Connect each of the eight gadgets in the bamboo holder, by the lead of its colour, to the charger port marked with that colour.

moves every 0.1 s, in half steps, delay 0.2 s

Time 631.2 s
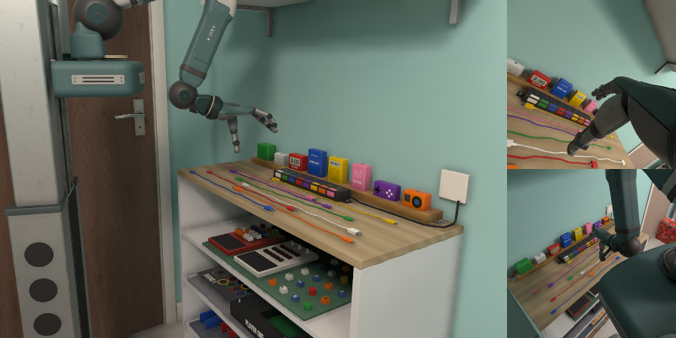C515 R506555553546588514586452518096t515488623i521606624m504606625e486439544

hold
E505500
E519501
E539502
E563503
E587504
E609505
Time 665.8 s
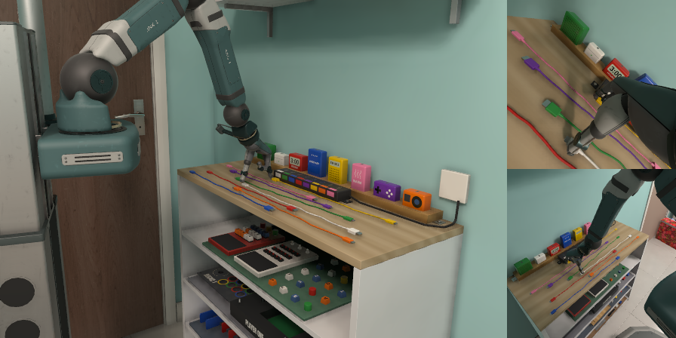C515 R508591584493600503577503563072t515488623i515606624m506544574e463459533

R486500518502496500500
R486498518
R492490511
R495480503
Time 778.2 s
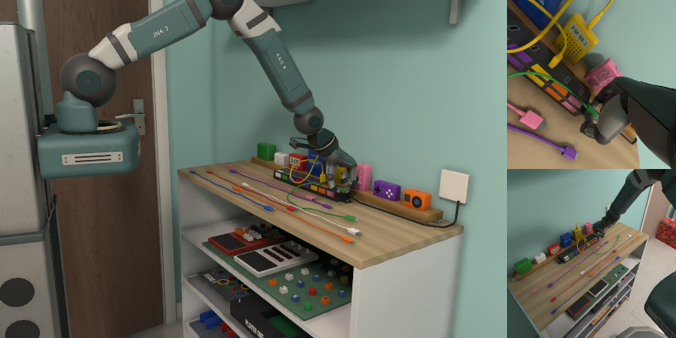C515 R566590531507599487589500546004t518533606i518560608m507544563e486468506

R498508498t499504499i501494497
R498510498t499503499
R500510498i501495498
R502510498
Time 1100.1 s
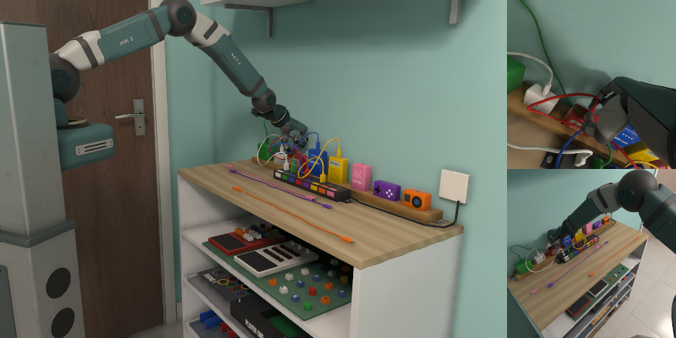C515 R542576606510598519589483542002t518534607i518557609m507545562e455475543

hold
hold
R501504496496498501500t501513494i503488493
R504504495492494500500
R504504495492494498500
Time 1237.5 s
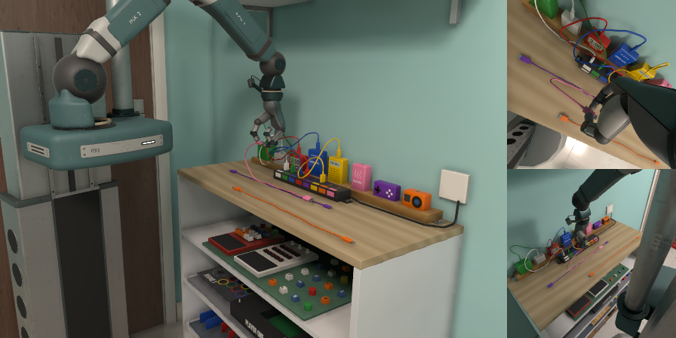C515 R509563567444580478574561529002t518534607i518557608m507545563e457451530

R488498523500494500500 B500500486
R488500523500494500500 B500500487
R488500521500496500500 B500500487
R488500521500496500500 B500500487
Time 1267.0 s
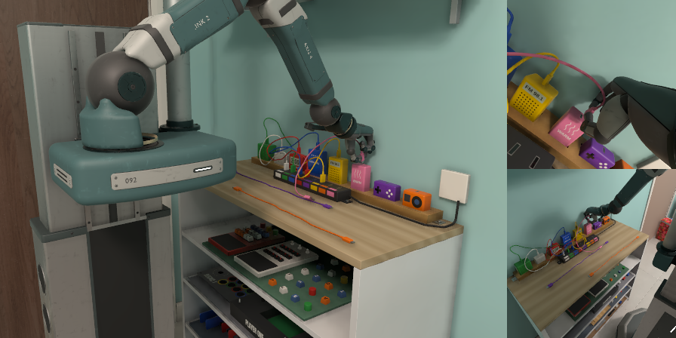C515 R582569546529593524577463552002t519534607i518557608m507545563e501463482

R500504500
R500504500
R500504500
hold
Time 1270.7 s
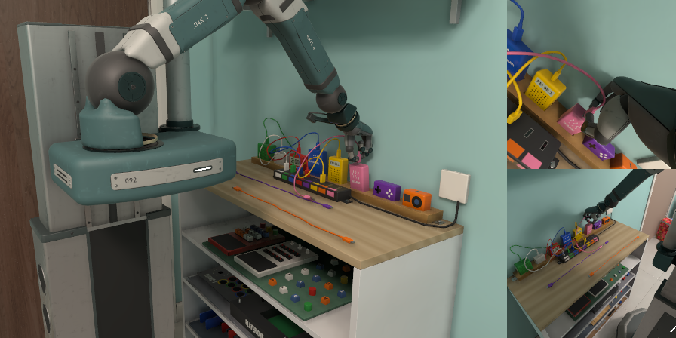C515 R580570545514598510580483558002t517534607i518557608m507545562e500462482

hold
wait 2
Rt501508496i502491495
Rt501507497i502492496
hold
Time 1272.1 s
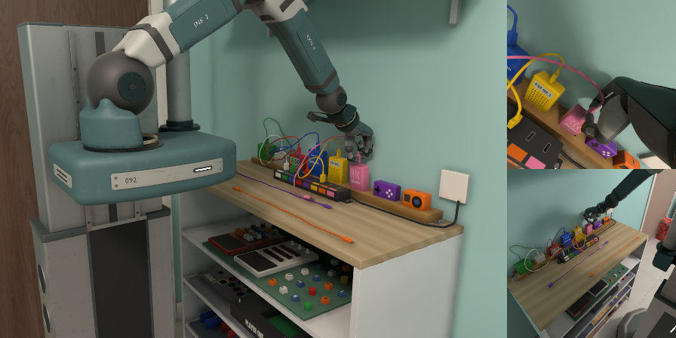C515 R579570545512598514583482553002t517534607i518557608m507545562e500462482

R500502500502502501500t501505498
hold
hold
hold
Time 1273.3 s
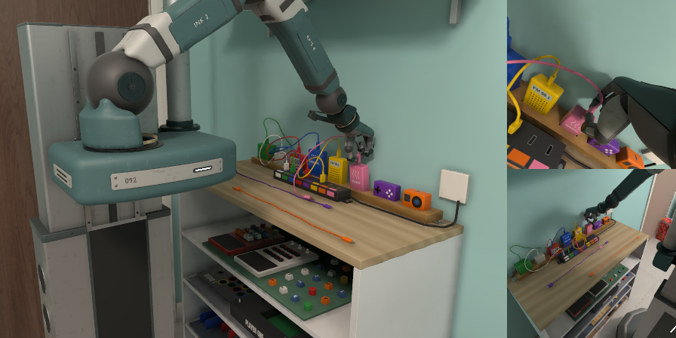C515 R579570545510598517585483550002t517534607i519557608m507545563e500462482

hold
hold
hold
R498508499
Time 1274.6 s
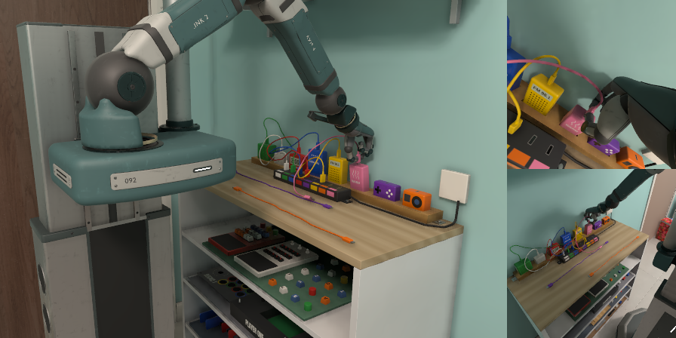C515 R579570545511598517585482549002t517534607i518557608m507545562e500463482

Rt504527481
R499510502
R499512502
hold
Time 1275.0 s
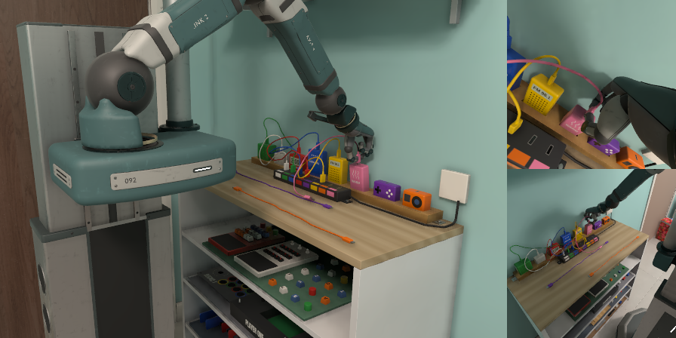C515 R579570545511598517585482550002t517534607i519557608m507545563e500463482

R499512502
R499514502
hold
hold
hold
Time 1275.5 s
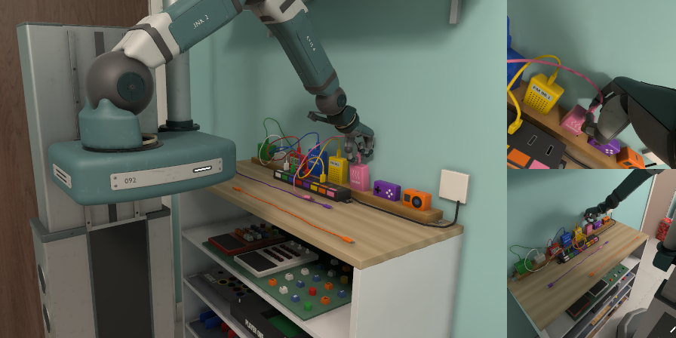C515 R579571545511598517585482549002t517534607i519557608m507545563e501463482

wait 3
R499514502
R497516501
R497518501
R497518501
R497520501
hold
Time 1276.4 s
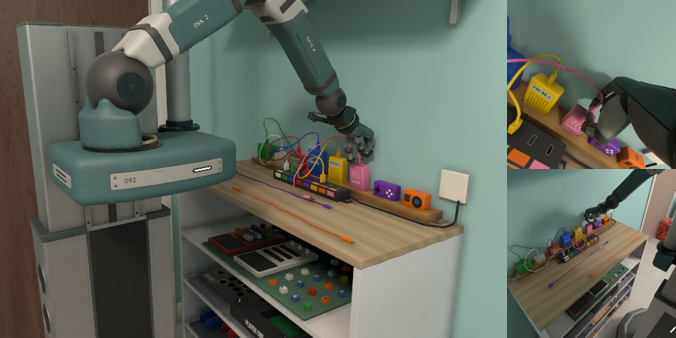C515 R579571545511598517585482549002t517535606i519557608m507545563e501463482

hold
hold
hold
hold
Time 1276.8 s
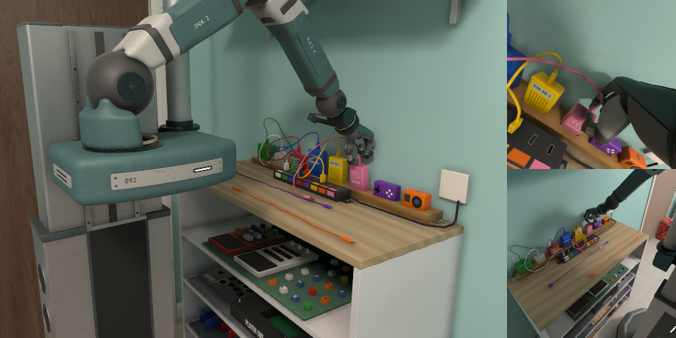C515 R579572545511598517585482549002t518535607i519557608m507545563e501463482

R497514501
R497518501
R497520501
R496522499
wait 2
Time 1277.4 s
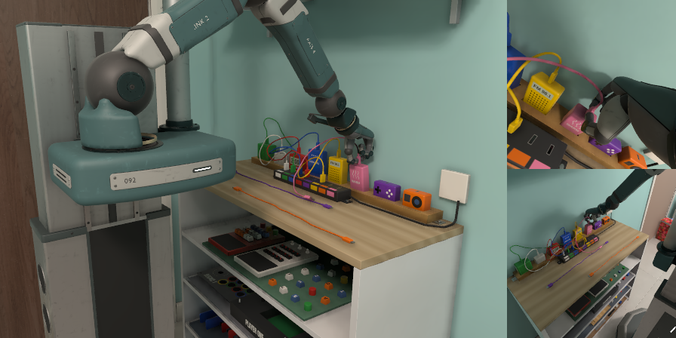C515 R579572545511598517585481549002t518535607i519557608m507545563e501464482

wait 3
R497516501
R497510501
R500504500
R500500500
hold
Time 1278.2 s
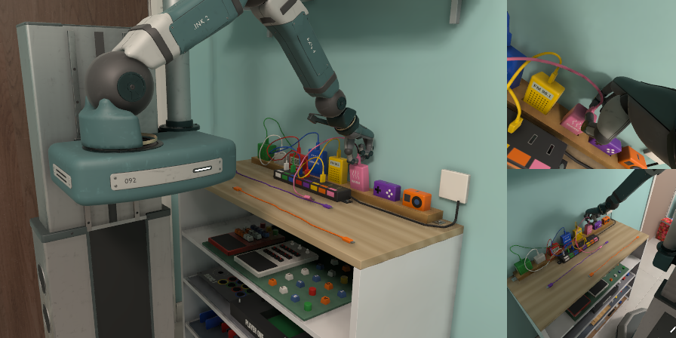C515 R579572545511598517585482549002t518535607i519557608m507545563e501463482

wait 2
R498500499t502515491i503486491
Rt500500499i500499500
R498500499t500498500i500502500
Rt500496500i500504500
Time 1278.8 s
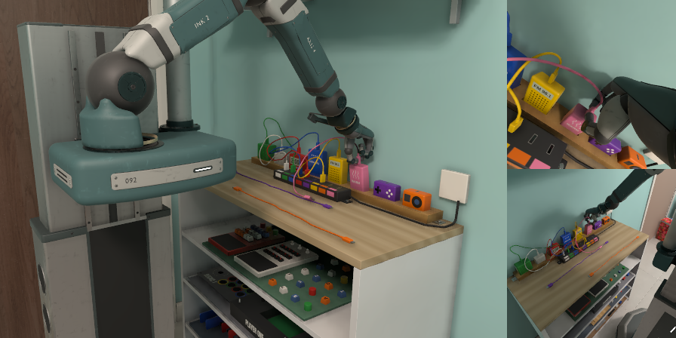C515 R579572545511598517585482550002t517534607i518557608m507545563e501463482

hold
Rt500498500
hold
hold
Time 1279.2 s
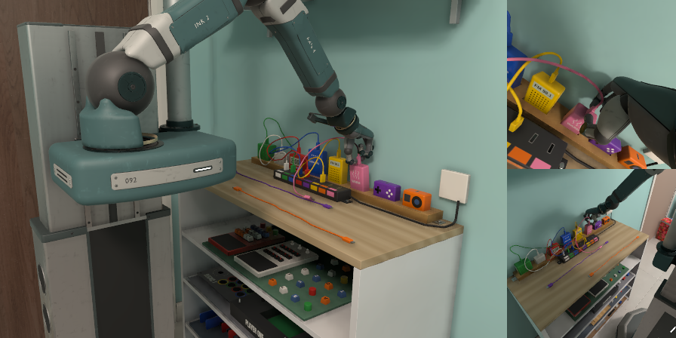C515 R579572545510598517585483550007t517531607i518561608m507545563e501463482

hold
R500490500
R500480500
R498476499
R499478497
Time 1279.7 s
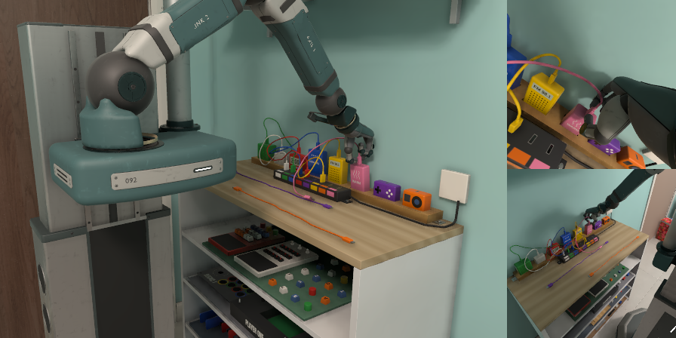C515 R579570545510598517585482550007t517531607i518561608m507545563e500462482

R505480489i500501500
R507482478498502499500t500501500m500499503
R505482470498502499500m500499506
R500482467497502498500m500498507
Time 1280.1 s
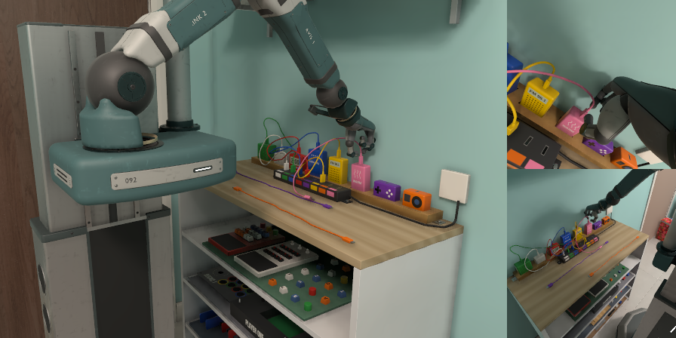C515 R580565543511598516585482549008t517531607i518562608m507545564e499459480

R488478464t500501500m499500506
R478474464m499500505
R482482476i500499499
R492494490499500502500
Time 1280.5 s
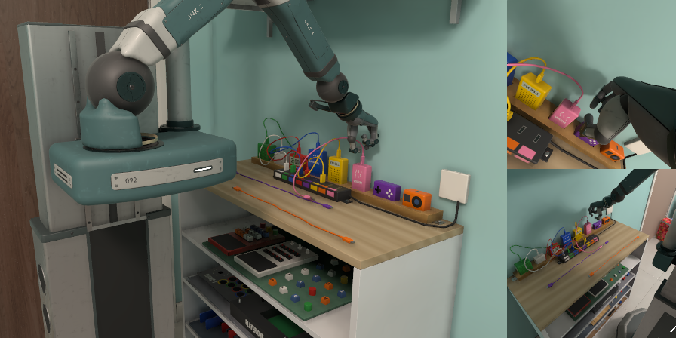C515 R578561535512598515586482548006t517532607i518562608m506543572e496453475

Rm500500501
hold
hold
R467504481498500503500t500497499i499504500
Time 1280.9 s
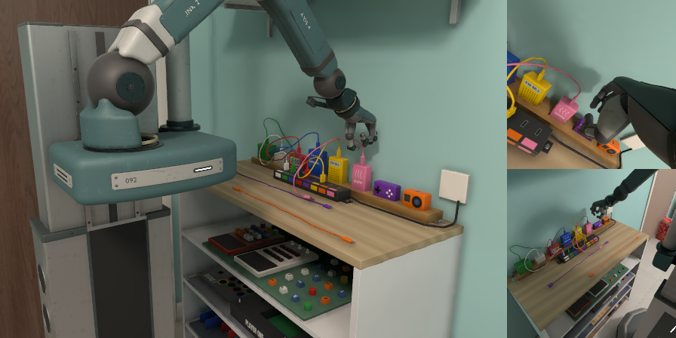C515 R577560534512598514586483548005t517532607i518562608m506543574e495452475

R433512464496500507500
R420520462496500509500t500497500i499503500
R422532473496498509500
R430548490496496509500
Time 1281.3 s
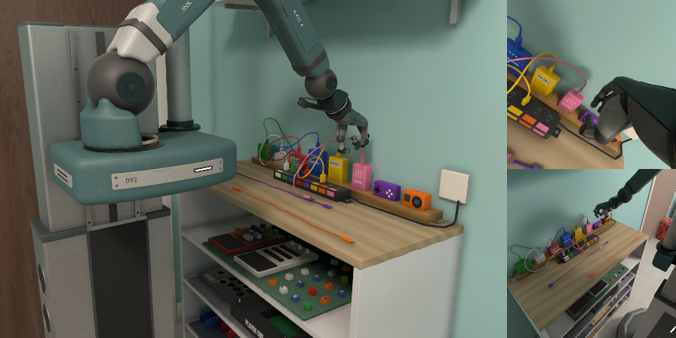C515 R566562528508599512586487549010t517529606i518565608m506543574e491448472

R437556505496494509500
R444560513495492508500
R450562518495492508500
R462566521495494508500
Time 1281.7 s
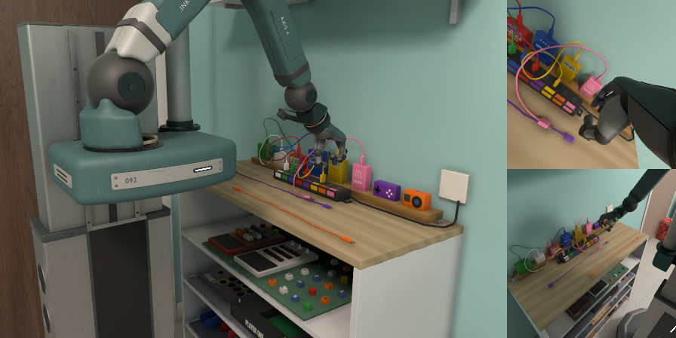C515 R552574528501600509585494553010t517529607i517565608m506543574e490449476

R477562521497496508500
R487538516
R494512506499498502500
hold
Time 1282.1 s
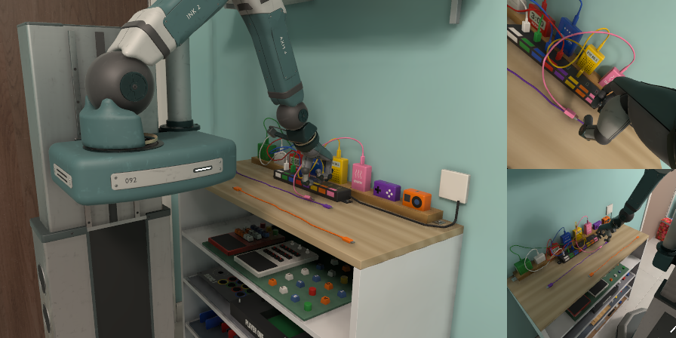C515 R546586532496600507583500555010t517529607i517565608m506543574e494456482

R500498500500500500500
hold
R500500500
hold
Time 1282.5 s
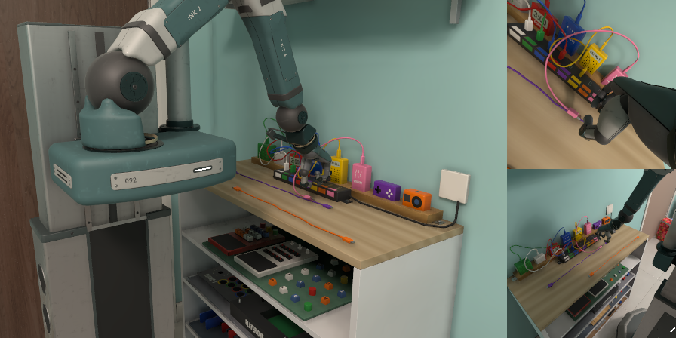C515 R546585532496600506583500556010t517529607i517565608m506543574e494456482

hold
R511500483498498496500t500501500
R524498468495496490500i500499500
R529498459494494487500
R528498461494494487500
R528498461493494488500
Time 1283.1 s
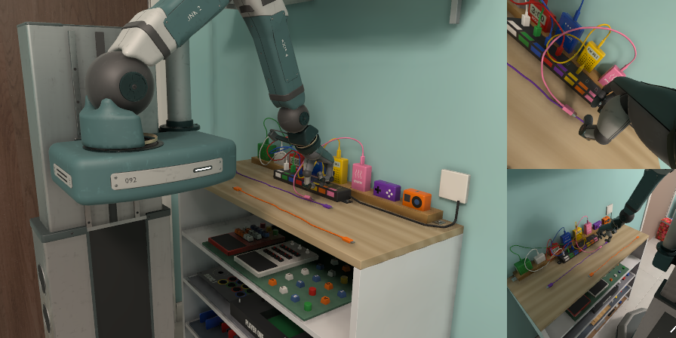C515 R549585527500600504582497558009t517530607i518565608m506543574e495456480

R527498463493494488500
R518498476495496492500
hold
hold
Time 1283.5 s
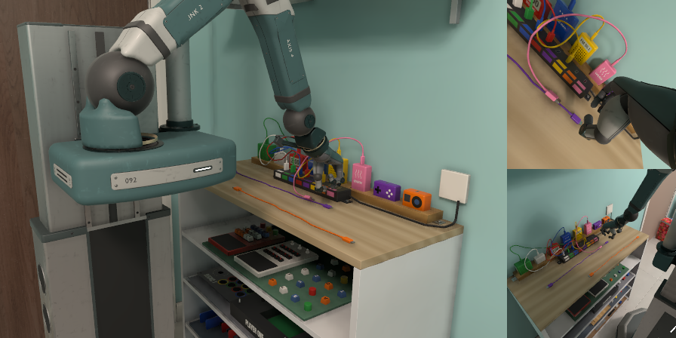C515 R555585519509600500579493561009t517530606i518564608m506543574e497456477

hold
R499500497
hold
hold
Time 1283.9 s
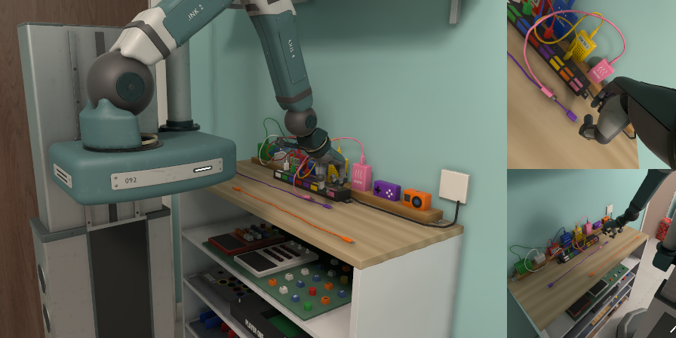C515 R556585519509600499579493561009t517530606i518564608m506543574e497456477

hold
R496520507503504502500
R491540513507506504500
R491544513507506504500
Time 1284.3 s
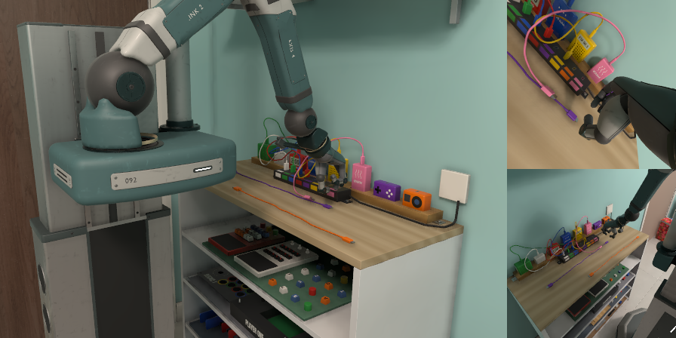C515 R555586519509600500579493561009t517530606i518564608m506543574e498457477

R495538508505504503500
R495526504
R497516501
R500512500
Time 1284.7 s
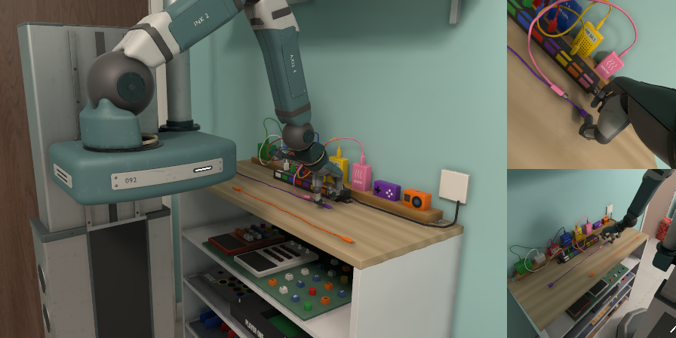C515 R554595521506600503581493558009t517530606i518564608m506543574e501463481

R500512500
hold
hold
hold
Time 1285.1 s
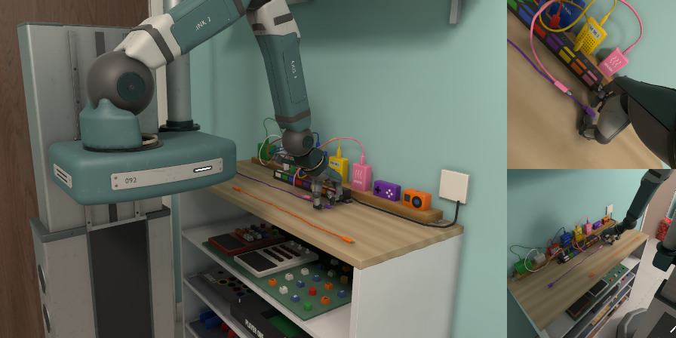C515 R554597522506600503581493558009t517530606i518564608m506543574e502464481

Rt500504500i500495500
hold
Ri501495500
Rt500502500i501495500
Rt500502500i501495500
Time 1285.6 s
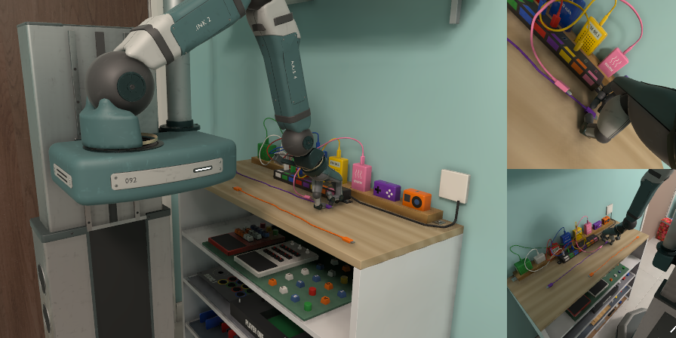C515 R554597522506600503581493558004t518533607i518560608m506543574e502464481

Ri500499500
Rt500499499i500499499
Rt500501498i500497498m500500498
Rt501503497i501494497m500500497
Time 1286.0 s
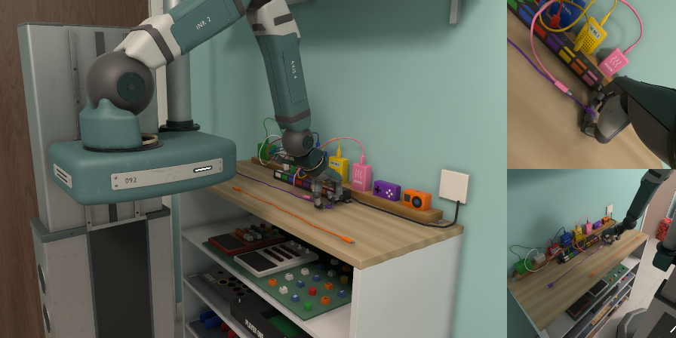C515 R554597522506600503581493558002t517534607i519559608m506543574e502464481

Ri501495497
Rt501506498i501494498m500500497
Rm500500497
Rm500500497
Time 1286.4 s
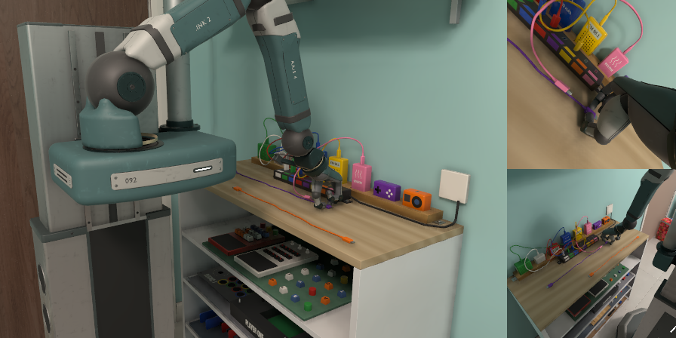C515 R554597522506600503581493558002t518534606i519557608m506543571e502464481

R498500499m500500497
R491498492501504503500
R482498484501506506500i501494497m500500497
R475498476501506506500
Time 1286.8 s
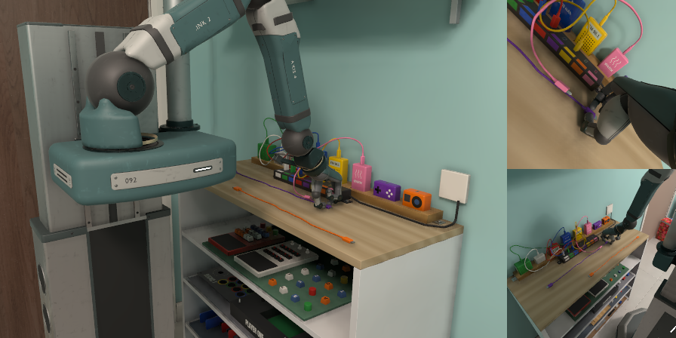C515 R553597521505600504582493557002t518534607i519557608m506543567e502464481

R471498471498506506500m500500497
R472500470498504506500
R475500472497502505500
R481502474m500502499
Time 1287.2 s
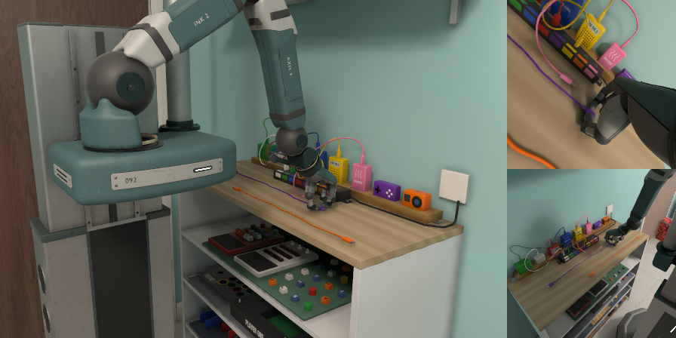C515 R547597515501600503584497554002t518534607i518557608m506543564e501461479

R486502477496500502500
R491502485
hold
hold
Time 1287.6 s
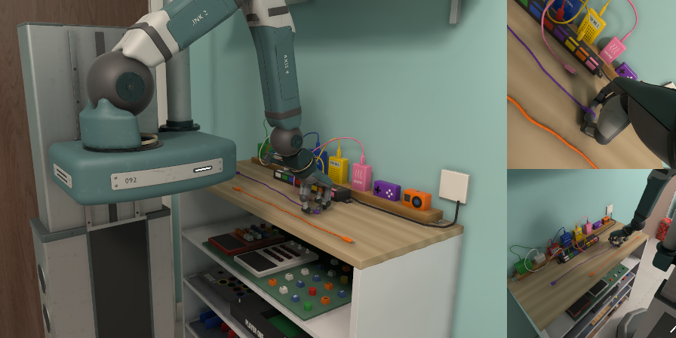C515 R544597511500600501585500553002t518534607i518557608m506545563e501460478

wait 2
Ri501495497
Rt500503499i500497499
Rt500499500i500501500
Rt500497500i500502500
Rt500495501i499505500
Rt500494500i499508500m500499503
Rt500498500i499506500m500498507
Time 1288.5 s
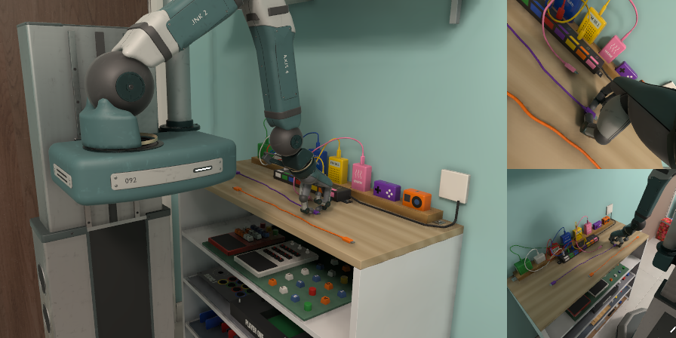C515 R544597511499600501585500553006t518531607i518559608m506545563e501460478

Rm500498507
Rt500502500m500499507
Ri500499500m500500505
hold
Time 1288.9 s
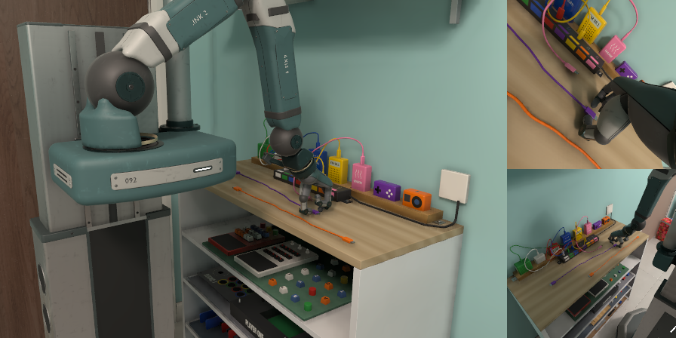C515 R544597511500600501585500553010t518529607i517565608m506543570e501460478

hold
R500490500t500499499i500501499m500501501
R500480500
R499470509502500501500
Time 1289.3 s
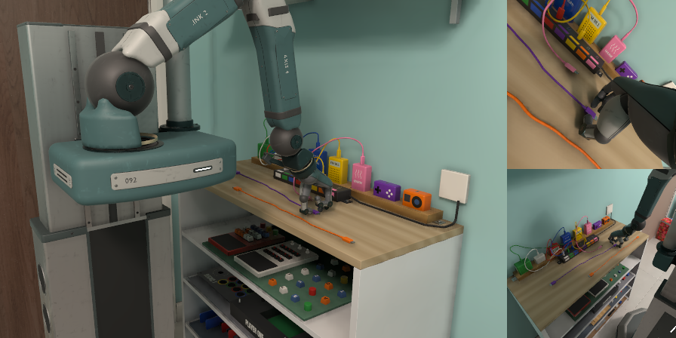C515 R544596511500600501585500553009t518530607i517564608m506543573e500459478

R497464519
R499460535503500502500
R498464547505500503500
R500474555505498503500
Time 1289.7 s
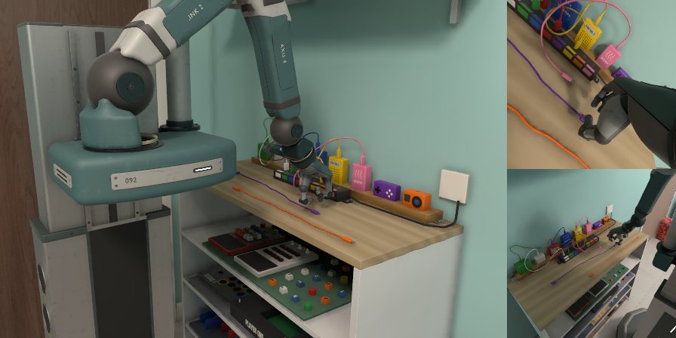C515 R544589515499600503584500553011t518529606i517565607m506544574e496454477

R504486560505498503500
R507496559503498502500
R507500555503496502500
R503502535
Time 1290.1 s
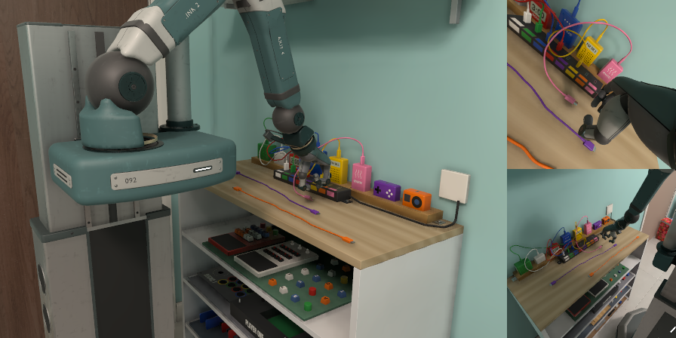C515 R544585527496600506584500555011t518529606i517565607m506544574e493454480

hold
hold
hold
hold
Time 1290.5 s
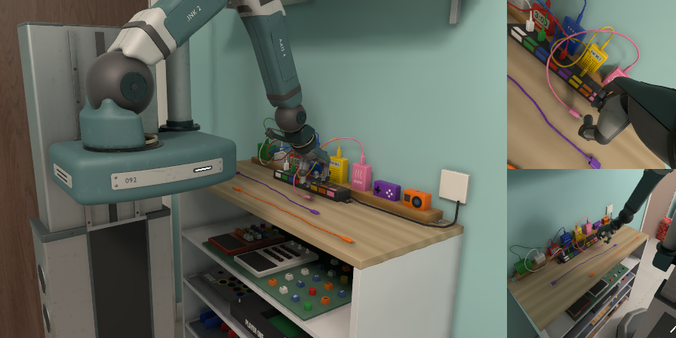C515 R545586531495600506583500556011t518529606i517565607m506544574e493456482

R494518513506502499500
R489536524511504498500
R489542524511504498500
R491536518507502500500
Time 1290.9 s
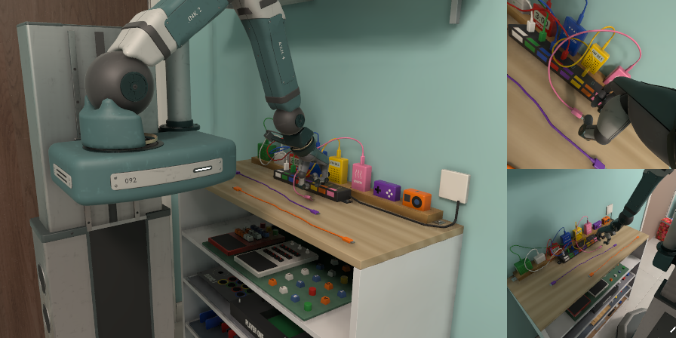C515 R544589534496599510584497554011t518529606i517565607m506544574e495459485

R495526508
R498516503
R500512500
R500512500499500502500
